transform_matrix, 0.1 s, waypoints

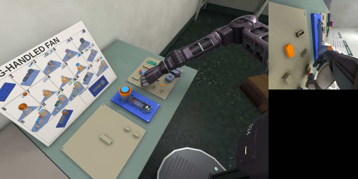R 526 -171 14, 73 -3 -68, 4 100 0, 10, tips 14 23 90, 15 56 92, 5 36 63, -8 34 56, -18 33 50. Base. Camera 290 247 561, 35 -50 -79, -83 -55 -2
matrix: -0.683 0.042 0.729 0.526 0.030 0.999 -0.030 -0.171 -0.730 0.001 -0.684 0.014; gripper: 0.010; thumb: 0.014 0.023 0.090; index: 0.015 0.056 0.092; middle: 0.005 0.036 0.063; ring: -0.008 0.034 0.056; little: -0.018 0.033 0.050
base: 0.000 0.000 0.000

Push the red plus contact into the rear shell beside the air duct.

matrix: -0.674 0.041 0.738 0.526 0.028 0.999 -0.029 -0.171 -0.738 0.001 -0.675 0.014; thumb: 0.014 0.023 0.091; ring: -0.009 0.034 0.056; little: -0.018 0.032 0.050
